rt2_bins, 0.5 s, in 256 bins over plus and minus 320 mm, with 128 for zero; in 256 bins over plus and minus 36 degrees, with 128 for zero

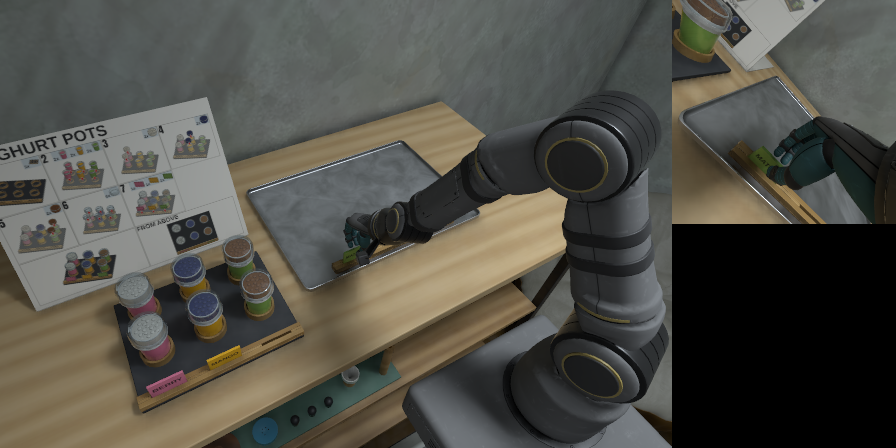R 475 96 55, 7 0 -100, 100 3 7, 13, tips 13 26 104, 18 52 105, 3 51 105. Base. Camera 6 435 738, 58 -36 -73, -48 -88 5

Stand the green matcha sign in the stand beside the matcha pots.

0 128 128 123 129 127 130 255 128 130 128 128 125 128 128 126 128 128 128 128
